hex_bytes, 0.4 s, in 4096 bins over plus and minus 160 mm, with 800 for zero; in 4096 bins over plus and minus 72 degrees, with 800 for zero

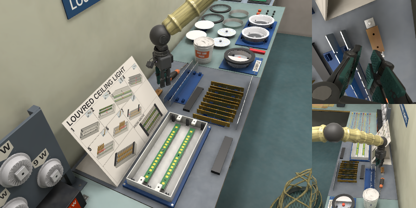R -21 724 984, 0 100 -1, -44 1 90, 22. Camera 812, -5 66 75, 100 8 0

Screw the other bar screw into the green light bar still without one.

88F9F68507FC804636CE9
